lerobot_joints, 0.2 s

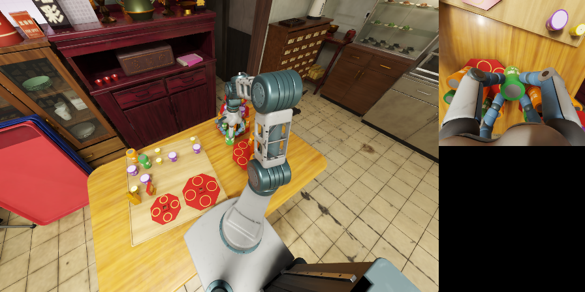R joints 62 -48 13 112 -1 55 22, 475 -229 942, 0 1 -100, 82 -58 -1, 47, tips 0 -31 156, 33 0 157, 0 35 156, -32 0 157. Torso joints 579. Base. Camera 6 124 1545, 54 -32 -78, -51 -86 0
{"j1.pos": 62.3, "j2.pos": -48.2, "j3.pos": 12.7, "j4.pos": 112.2, "j5.pos": -0.7, "j6.pos": 55.2, "j7.pos": 21.9, "grip.pos": 29, "thumb_x.pos": 0.0, "thumb_y.pos": -30.7, "thumb_z.pos": 156.3, "index_x.pos": 32.9, "index_y.pos": 0.0, "index_z.pos": 157.1, "middle_x.pos": 0.0, "middle_y.pos": 34.9, "middle_z.pos": 156.4, "ring_x.pos": -32.3, "ring_y.pos": 0.0, "ring_z.pos": 157.1, "t1.pos": 579.0, "forward.pos": 0.0, "left.pos": 0.0, "turn_left.pos": 0.0}

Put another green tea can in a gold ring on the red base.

{"j1.pos": 64.5, "j2.pos": -42.8, "j3.pos": 15.1, "j4.pos": 108.8, "j5.pos": 0.3, "j6.pos": 55.9, "j7.pos": 21.9, "grip.pos": 20, "thumb_x.pos": 0.0, "thumb_y.pos": -23.5, "thumb_z.pos": 153.7, "index_x.pos": 17.7, "index_y.pos": 0.0, "index_z.pos": 151.4, "middle_x.pos": 0.0, "middle_y.pos": 22.2, "middle_z.pos": 152.4, "ring_x.pos": -16.5, "ring_y.pos": 0.0, "ring_z.pos": 151.1, "t1.pos": 579.1, "forward.pos": 0.3, "left.pos": 0.0, "turn_left.pos": 0.0}
